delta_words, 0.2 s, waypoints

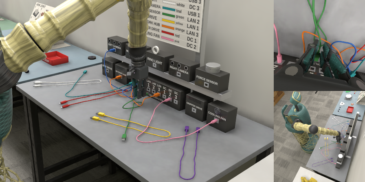R 23 696 1592, 7 100 6, -64 0 77, 15. Camera 751, 1 39 92, 100 -1 0

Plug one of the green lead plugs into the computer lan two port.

R right 15 away 12 tipaway 0 close 15
